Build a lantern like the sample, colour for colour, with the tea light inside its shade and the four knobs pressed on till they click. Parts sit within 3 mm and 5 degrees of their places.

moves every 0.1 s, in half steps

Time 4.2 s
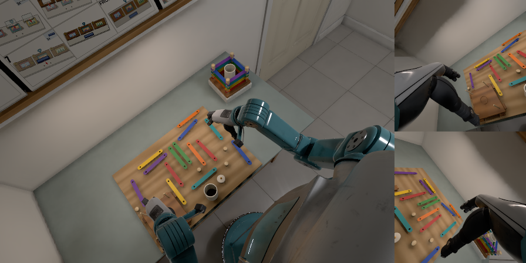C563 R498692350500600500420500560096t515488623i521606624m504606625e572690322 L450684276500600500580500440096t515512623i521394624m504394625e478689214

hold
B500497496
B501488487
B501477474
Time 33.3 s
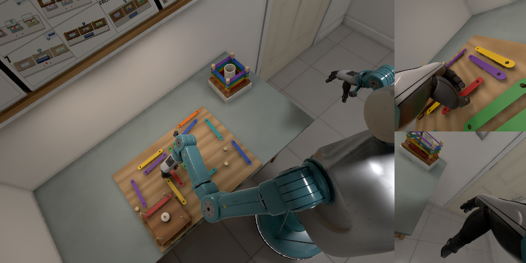C563 R626724407500600500469500595096t515488623i521606624m504606625e672722345 L436758332497600497579504561024t515472624i521433626m504434625e491706283

L502518497
hold
L500502500
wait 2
L498500499t500497500i500503500m500503500
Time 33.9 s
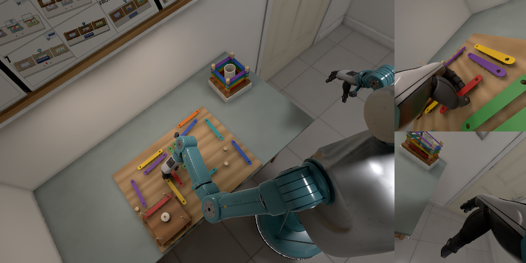C563 R626724407500600500469500595096t515488623i521606624m504606625e672722345 L437759332497600497579504561024t515472624i521433626m504434625e491706283

L497500498t500495500i500506500m500505500
Lt500495500m500505500
Lt500495500i500505500m500505500
Lt501497499i500502499m500500499
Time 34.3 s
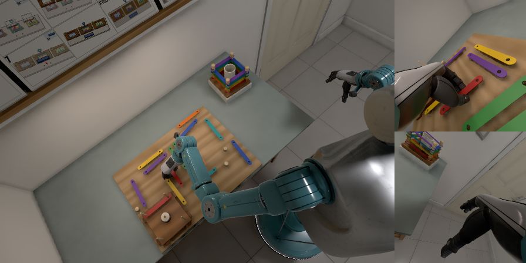C563 R626724407500600500469500595096t515488623i521606624m504606625e672722345 L436759331497600497579504561016t515469625i521438626m504438626e491706283

Lm500500499
L500498500
L500486500t500496499i500503499m500502500
L501470498
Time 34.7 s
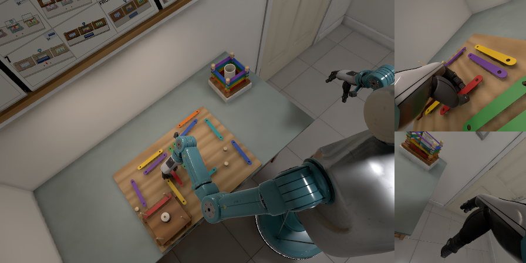C563 R626724407500600500469500595096t515488623i521606624m504606625e672722345 L436758331497600497579504561015t515468624i521438625m504438625e491706283

L500446493502506501500
L500428486500512500500
L502420471500520500500
L505420458501528498500e479458422
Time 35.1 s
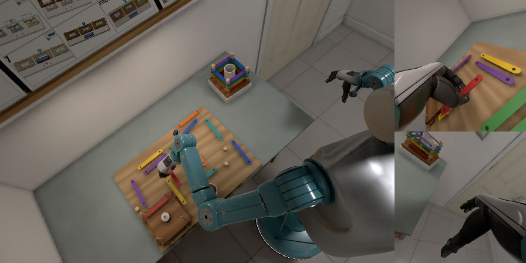C563 R626724407500600500469500595096t515488623i521606624m504606625e672722345 L436744328496600498584504554015t515469624i521439625m504438625e488702275

L507430452499534497500
L507444452498536499500
L505458451500536500500
L506466449500536500500
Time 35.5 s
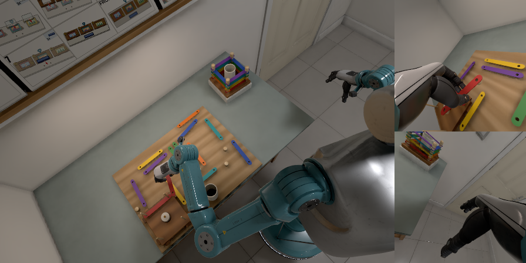C563 R626724407500600500469500595096t515488623i521606624m504606625e672722345 L438731318497600499595504530015t515469624i521439625m504438625e488694256

L506472449500536500500
L506478449500536500500
L506482449498536499500
L506484449498536499500
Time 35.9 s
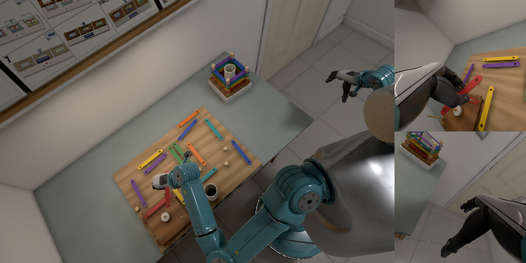C563 R626724407500600500469500595096t515488623i521606624m504606625e672722345 L439726307497600500600503502015t515469624i521439625m504438625e497691241

L506486449500536500500
L506490449500536500500
L506492449500536500500
L505494448500536500500
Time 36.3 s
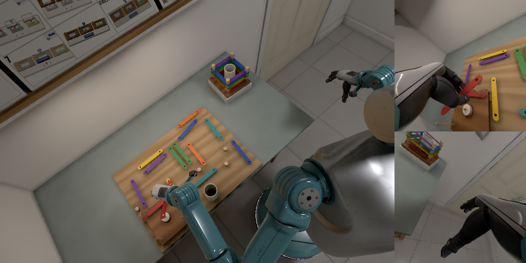C563 R626724407500600500469500595096t515488623i521606624m504606625e672722345 L441723296497600501597503475015t515469624i521439625m504438625e508689230

L505496448500536500500e550498470
L506498449500536500500e551510480
L506500449500536500500e542508487
L506502449500538500500e534506491
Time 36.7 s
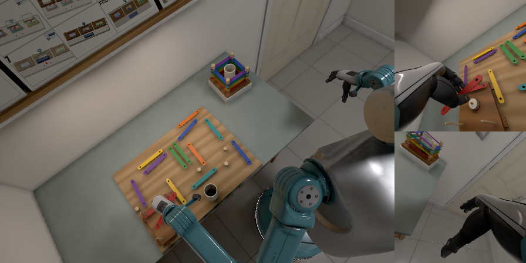C563 R626723407500600500469500595096t515488623i521606624m504606625e672722345 L442723285497600502586503450015t515469624i521439625m504438625e518689225

L505504451500538500500e527510496
L504506453499536502500e521514501
L505508458499530502500e514514504
L505510463498526499500e508508503
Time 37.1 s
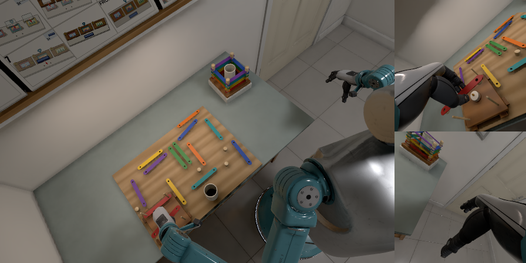C563 R626724407500600500469500595096t515488623i521606624m504606625e672722345 L443724275497600503571504429015t515469624i521439625m504438625e523692225

L503512473498520499500e503502499
L503512485500512500500
L502508494
hold
